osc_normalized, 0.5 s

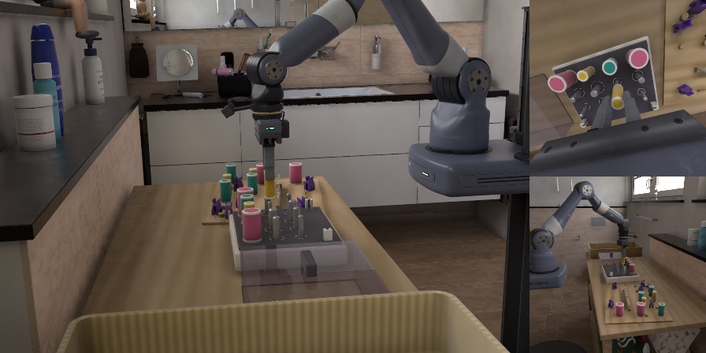R 564 187 944, 0 0 -100, 0 -100 0, 22. Base. Camera 703 1532 1256, -9 -97 -23, -99 10 -3

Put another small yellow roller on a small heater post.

[-0.002, 0.009, -0.136, 0.000, 0.000, 0.000, 0.70, 0.000, 0.000, 0.000]
